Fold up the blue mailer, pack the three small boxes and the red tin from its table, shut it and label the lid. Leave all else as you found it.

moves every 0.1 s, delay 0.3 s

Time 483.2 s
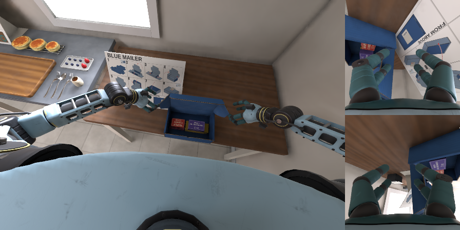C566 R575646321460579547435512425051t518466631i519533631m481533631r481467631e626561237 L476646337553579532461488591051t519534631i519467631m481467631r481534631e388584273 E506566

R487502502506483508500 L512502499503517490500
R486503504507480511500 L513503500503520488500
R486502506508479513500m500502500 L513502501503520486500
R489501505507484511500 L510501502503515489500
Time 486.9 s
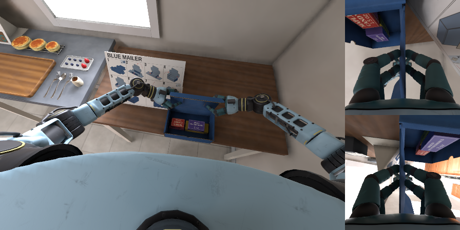C566 R547648330414547520484513402003t518489628i519508628m481511628r481489628e612586253 L507648336588547492516487598004t519510628i519490628m481488628r481511628e412598284 E506566

R520500492t500500499i500501499m500501499r500499499 L492500498i500499500m500499500
R528500491t500497499i500503499m500502499r500498499 L483500499t500503500i500497500m500498500r500502500
R534500490t500499500i500501500m500500499r500500499 L475500499t500511501i500488501m500490501r500511501
R538500491t500498500i500503500m500501499r500499499 L470500500t500514502i500487502m500487502r500514502
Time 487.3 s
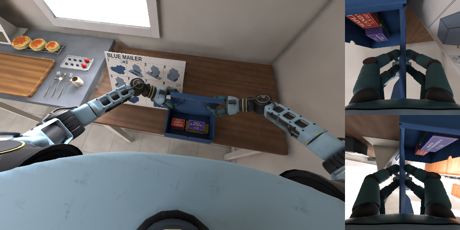C566 R548648329414546520484513402006t518488629i519510629m481513629r481488630e613585252 L507648336588547492516487598007t519512629i519489628m481487629r481512629e412598284 E506566

R542500492t500485501i500516502m500515501r500486501 L465500502t500514502i500485502m500483501r500516502
R545500492t500485502i500517502m500516502r500483501 L462500504m500485500r500510501
R539499494t500488501i500515502r500486501 L458500506i500493501m500489500
R525499496t500495501i500509501m500506501r500494501 L455499507t500502500m500499500
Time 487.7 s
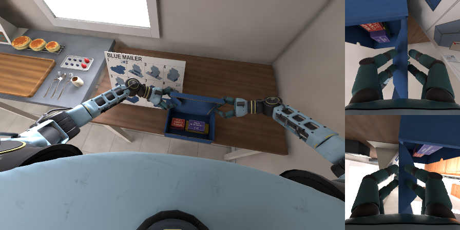C566 R559648326414547520484513402010t518485629i519512628m481515629r481484629e615583250 L501648336588547492516487598025t519522630i519480629m481477630r481521630e408597282 E506566

L462499506m500504500
L475499503
L488500501i500499500m500503500
hold
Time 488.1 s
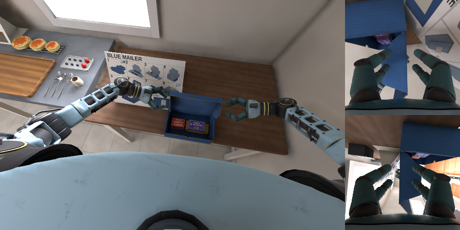C566 R571648324414546520484513402042t518470631i519528631m481530630r481469630e616582248 L488648338588547493515487598044t519530631i519470631m481464630r481530631e403595280 E506566

hold
Rm500501500
R499500501502499498500t500498500i500503500m500503500r500498500 L501496500500501501500t500506500i500493500m500494500r500507500
R495504511509492491500 L506482506497503506500t500518500i500482500m500483500r500519500
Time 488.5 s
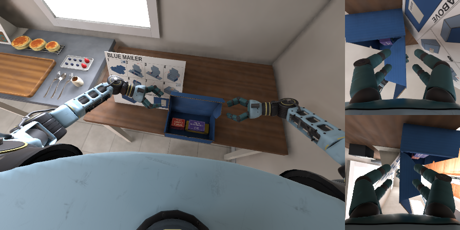C566 R572648324414546520484513402045t518469631i519531631m481530631r481469631e617582248 L482648339588547492516487598045t519531631i519470631m481468630r481531631e402594280 E506566

R491508523518484482500i500502500 L512464514493505513500t500519500i500481500m500482500r500519500
R489512533523478475500 L516446521490506520500t500513500m500486500r500514500
R488513538525474472500 L519435526490506526500m500493500
R486513538525471471500 L524430523493505531500
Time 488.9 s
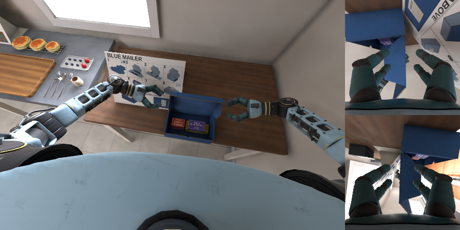C566 R572648325414547520485515402047t518468631i519532631m481532631r481469631e616582249 L482648339588547492516487598052t519534631i519466631m481466631r481534631e401593281 E506566

R482512536524469471500 L531429517497503536500
R475511532523468472500 L544437504504500540500
R468512528523466474500 L555449492510498540500
R457514523522465476500 L558468483514496535500
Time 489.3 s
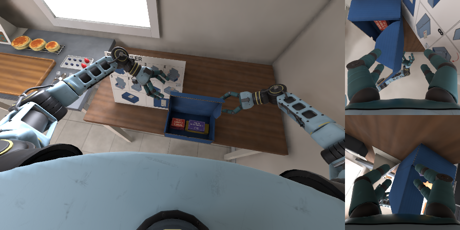C566 R569653335424564514515538409049t518467631i519533631m481533631r481467631e611583260 L487631346575564481524501597084t519550631i519450631m481450631r481550631e406582295 E506566

R447516518520464477500 L553485480515495526500
R440517512518466480500 L536495485511496516500
R437518507515469483500
R442519500512476488500 L505499496
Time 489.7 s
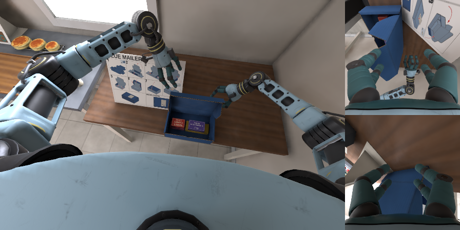C566 R559658346445583507563548439049t518467631i519533631m481533631r481467631e603584272 L503612346537592485521507597085t519550631i519450631m481449631r481550631e421568309 E506566

R451518495508483492500 L500499498501500500500
R468512494505491496500
L500500498
hold
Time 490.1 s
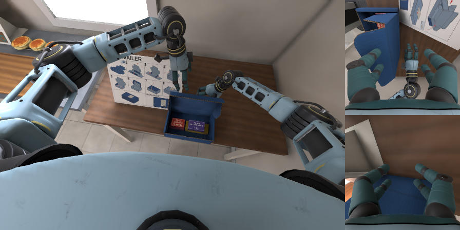C566 R541665349460592506588540475049t518467631i519533631m481533631r481467631e591586281 L512611343524597496517500598085t519550631i519450631m481449631r481550631e430565313 E506566

hold
R500500499500500500500
hold
L499499499
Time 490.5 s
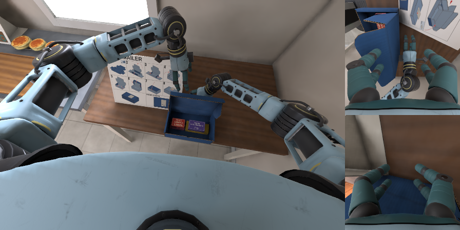C566 R533668348463593507591538484049t518467631i519533631m481533631r481467631e587587282 L512611343524597496517500598085t519550631i519450631m481449631r481550631e430565313 E506566

hold
hold
hold
L500499498
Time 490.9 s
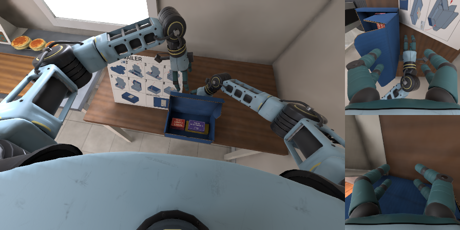C566 R533668348463593506591538484049t518467631i519533631m481533631r481467631e587587282 L512611343524597496517500598085t519550631i519450631m481449631r481550631e430565312 E506566

hold
hold
R499499498
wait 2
R500499499
L498504494
L496510487
L495516476500500501500
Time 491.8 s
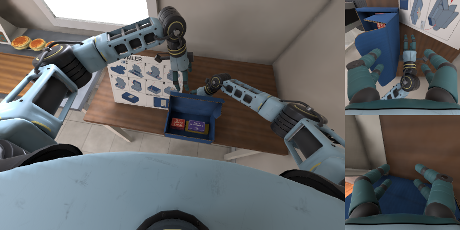C566 R533668348463593506591538484049t518467631i519533631m481533631r481467631e587587282 L512611343524597496517500598085t519550631i519450631m481449631r481550631e430565312 E506566

L497518465500501503500
L501519456500501505500
L506520452501500506500
R499499496 L510523451501500508500
